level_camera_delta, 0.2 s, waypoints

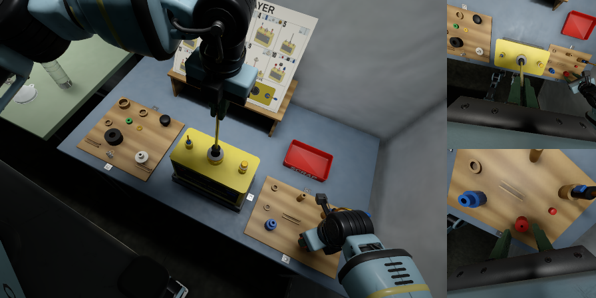R 297 707 84, 0 100 0, 94 0 33, 45. L 13 382 289, 0 100 -1, 90 0 -43, 6. Base. Camera 769, 5 88 47, 100 -6 0

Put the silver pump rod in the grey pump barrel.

R500500500 L500506500500500500494 B500500500
